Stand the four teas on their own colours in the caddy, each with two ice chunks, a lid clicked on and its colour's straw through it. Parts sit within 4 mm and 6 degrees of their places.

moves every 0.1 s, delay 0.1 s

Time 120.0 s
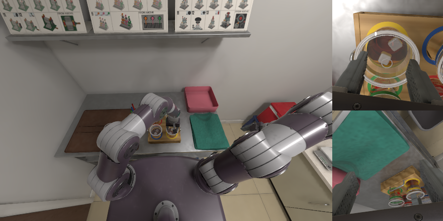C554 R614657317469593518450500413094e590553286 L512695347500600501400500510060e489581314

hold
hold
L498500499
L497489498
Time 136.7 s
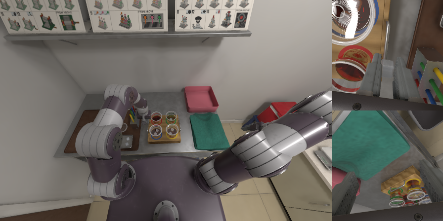C554 R614656316469593518450500413094e590552285 L464689360499600502400499504021e459574320

L551496519501502499500
L551497519501502499500
L550498520501502499500
L550498520501502499500
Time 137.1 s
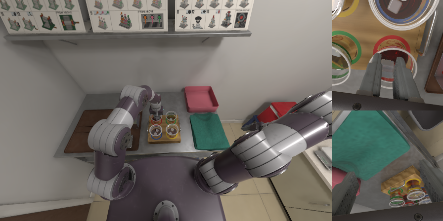C554 R614656316469593518450500413094e590552284 L486687369500600502400500507021e471579322

L549500519501502499500
L542505516501502499500
L533513513501502499500
L520524508
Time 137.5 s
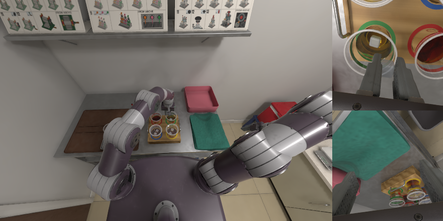C554 R614656316469593518450500413094e590552284 L506688377500600502400500510021e481589325

L508533503
L502533500
L500527500501500499510
L500516499501500499506
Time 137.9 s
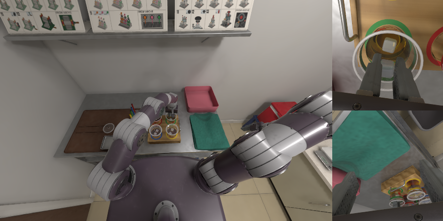C554 R614656316469593518450500413094e590552284 L511700379501600503401500511021e485602327

L500507499
hold
L499500499
hold
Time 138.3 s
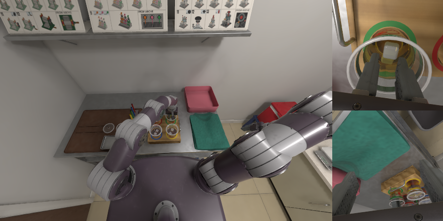C554 R614656316469593518450500413094e590552284 L512705379501600503401501511027e485606327

hold
hold
hold
hold
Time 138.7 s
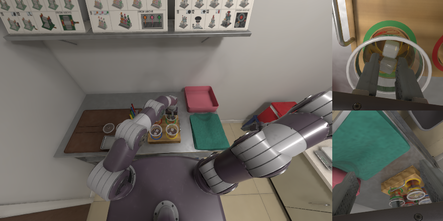C554 R614656316469593518450500413094e590552284 L512705379501600503401501511027e485606327

hold
hold
hold
hold
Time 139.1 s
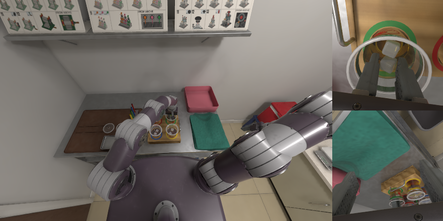C554 R614656316469593518450500413094e590552284 L512705379501600503401501511027e485606327

hold
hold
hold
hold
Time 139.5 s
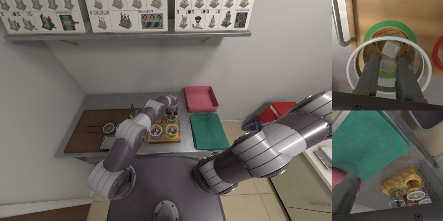C554 R614656316469593518450500413094e590552284 L512705379501600503401501511027e485606327

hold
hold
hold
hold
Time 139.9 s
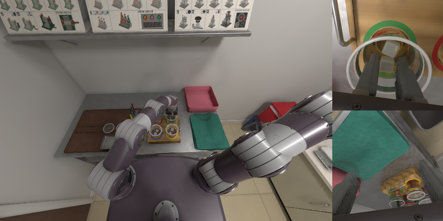C554 R614656316469593518450500413094e590552284 L512705379501600503401501511027e485606327

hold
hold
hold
L499486499
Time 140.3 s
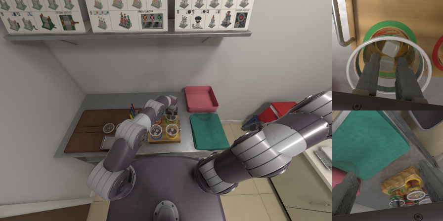C554 R614656316469593518450500413094e590552284 L512705379501600503401501511027e485606327

L498472498
L496463497
L491463494500499500500
L479471488499496500500
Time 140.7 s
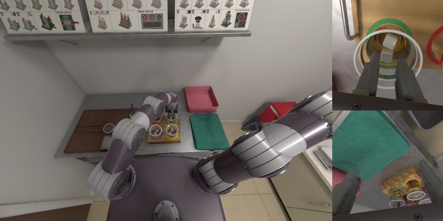C554 R614656316469593518450500413094e590552284 L511696379502600504401501511027e484597326

L466482481499493500500
L456489476499492500500
L451492472499491501500
L450493471499491501500
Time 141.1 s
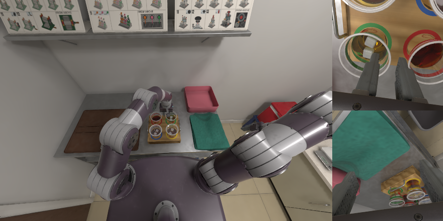C554 R614656316468593518450500413094e590552284 L498687372502600504400502502027e477582323

L450493471499491501500
L450496471498491500500
L450500471498490500505
L450505472499490501500
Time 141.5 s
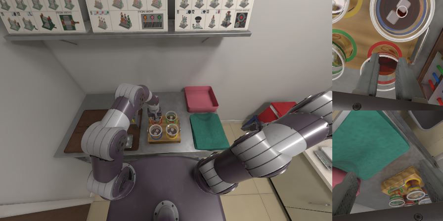C554 R614656316468593518450500413094e590552285 L478684361501600503401502489027e466572318

Re500499500 L450510472499491501500e474498491
L451516472499491501500
L453520473499491501500
L455524474499492501500
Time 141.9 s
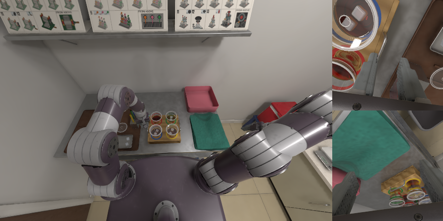C554 R614656316469593518450500413094e590552285 L458688349501600502403501475032e455570314

L455527474499492501500
L455528474499492501500
L455528474500491501500
L457527475500491501500
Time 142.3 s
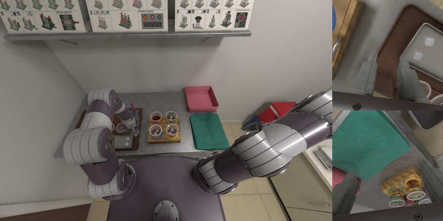C554 R614656316468593518450500413094e590552285 L439699339500600501407501464032e442576315

L459526476500492501500
L466521480500494501500
L475515486500496501500
L486507492
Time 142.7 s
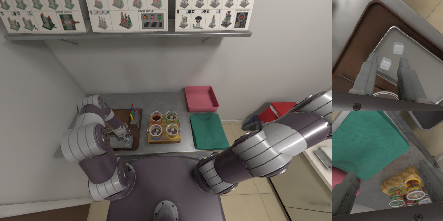C554 R614656316469593518450500413094e591552285 L425709330500600500411500455032e429585315

L495502496500499500500
hold
hold
hold
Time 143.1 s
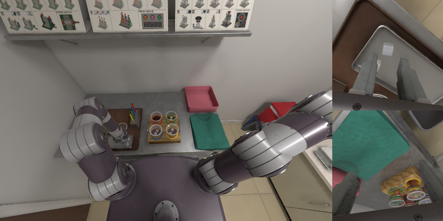C554 R614656316469593518450500413094e591552285 L420712328500600500412500452032e426587314

hold
hold
hold
L500500500
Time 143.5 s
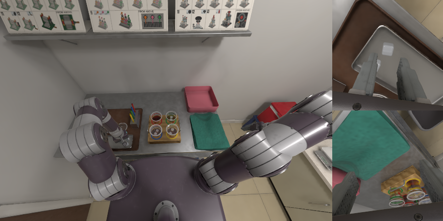C554 R614656316469593518450500413094e591552285 L420712328500600500412500452032e426587314

hold
hold
hold
L498506501500503500500
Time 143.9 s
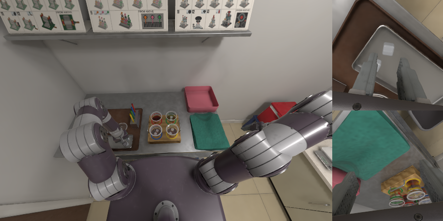C554 R614656316469593518450500413094e591552285 L420712328500600500412500452032e426587314

L497513503500507500500
L496520504500508500500
L497524504500507500500
L498524502
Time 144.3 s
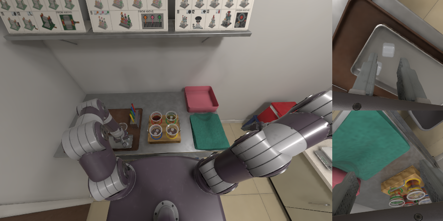C554 R614656316469593518450500413094e591552285 L419718329500600500409500459032e425592316

L499520500
L500511498
hold
hold
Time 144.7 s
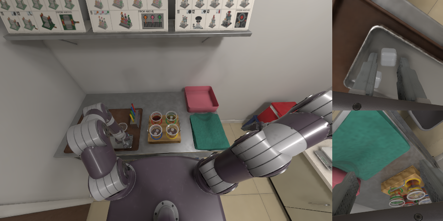C554 R614656316469593518450500413094e591552285 L419726330500600499407500462032e424600318

hold
hold
L499500500500500500485
hold
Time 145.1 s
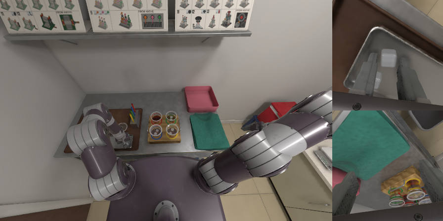C554 R614656316469593518450500413094e591552285 L419726330500600500407500462032e424600318

hold
hold
hold
hold
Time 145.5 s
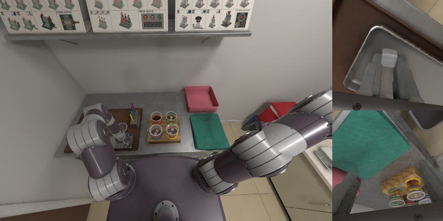C554 R614656316469593518450500413094e591552285 L419726330500600500407500462021e424600318

L500487499
L502474500
L510467505500501500500
L520467511500502500500
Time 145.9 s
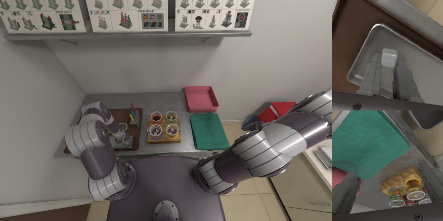C554 R614656316469593518450500413094e591552284 L419721330500600500407500462021e425595317

L531470517500503500500
L538473521500504499500
L542475524500504499500
L542475524500503499500
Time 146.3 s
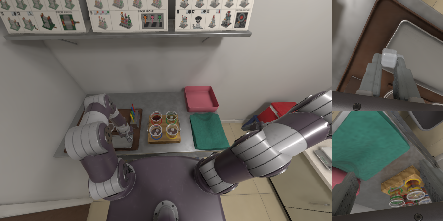C554 R614656316469593518450500413094e591552285 L431708337499600500406499466021e436584318

L542475523500503499500
L542475524500504499500
L542477526500504499500
L541478527500503499500
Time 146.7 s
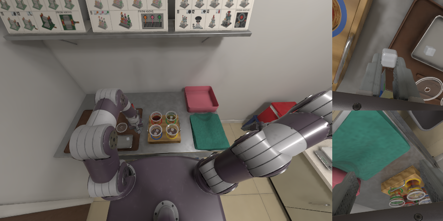C554 R614656316469593518450500413094e590552285 L448698347499600500404499471021e449577319

L540480529500503499500
L539482532500504499500
L537486534500504499500
L534490534500503499500
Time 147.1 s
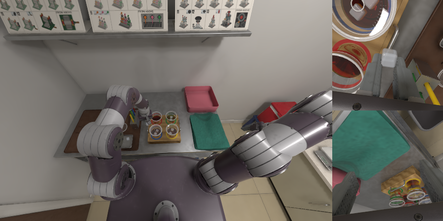C554 R614656316469593518450500413094e590552285 L465690360499600500403499476021e460576320

L528499529501502499500
L521509522501502499500
L512522513
L505531505
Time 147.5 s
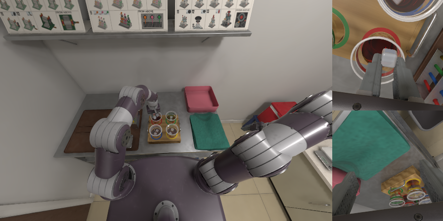C554 R614656316469593518450500413094e590552284 L478690372500600499402499479021e467583325

L501531501
L499525500501500500510
L499516499501500500506
L499507499
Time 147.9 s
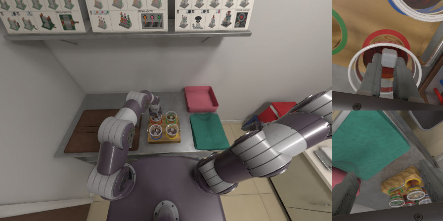C554 R614656316469593518450500413094e590552284 L479702374500600499402500480021e468593329

hold
L499500498
hold
hold
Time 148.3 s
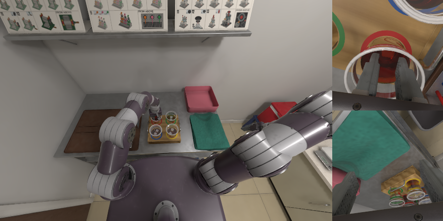C554 R614656316469593518450500413094e590552284 L479704374500600500402500480027e468595329

hold
hold
hold
hold
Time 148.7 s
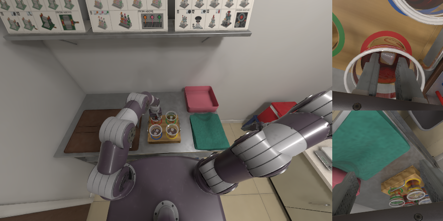C554 R614656316469593518450500413094e590552284 L479704374500600500402500480027e468595329

hold
hold
hold
hold
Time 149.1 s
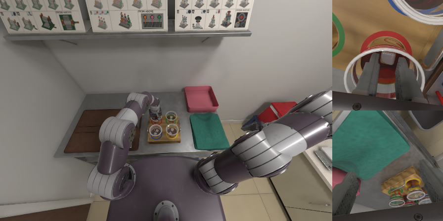C554 R614656316469593518450500413094e590552284 L479704374500600500402500480027e468595329

hold
hold
L499487499
L499474499
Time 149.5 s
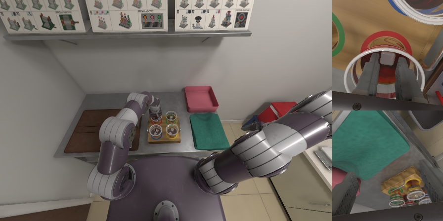C554 R614656316469593518450500413094e590552284 L479704374500600500402500480027e468595329

L497466498
L494466496
L489476493
L483489490499499500500
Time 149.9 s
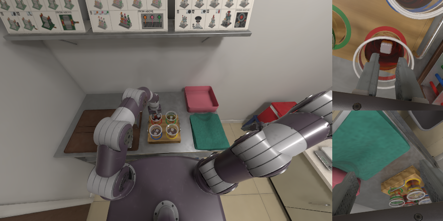C554 R614656316469593518450500413094e590552284 L478692373500600501402500480027e467585326

L478499487
L474503485500499500500
L466507481500498500500
L459511476500498500505
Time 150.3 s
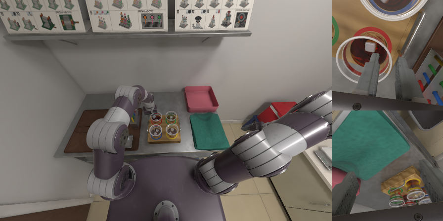C554 R614656316469593518450500413094e590552284 L470690369500600500402500478027e462580324

L456514473500498500500
L456516474500498500500
Re500499500 L455518474499498501500e473507494
L455519474499498501500
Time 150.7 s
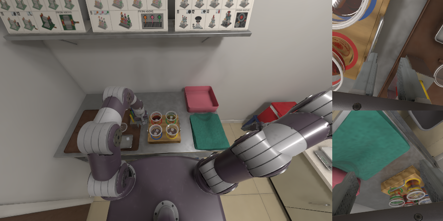C554 R614656316469593518450500413094e590552285 L453696359501600501403501476032e451579322

L457520474500498501500
L457521474500498501500
L457521475500498501500
L459520476500498500500
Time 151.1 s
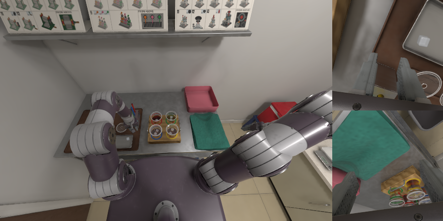C554 R614656316468593518450500413094e591552285 L434705348500600500404500473032e439584320

L467516480
L477511486500499501500
L487506492
hold
